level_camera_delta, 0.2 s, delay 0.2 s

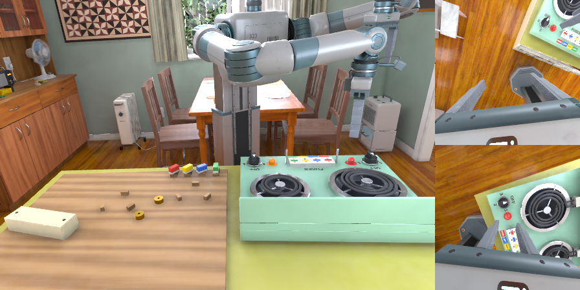R 403 333 821, 0 100 0, -47 0 -88, 48. L 574 178 1096, 0 100 0, -89 0 -46, 128. Base. Camera 507, -2 40 92, 100 5 0

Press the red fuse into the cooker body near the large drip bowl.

R502502497500500500500 L502501496500500500500 B468482497
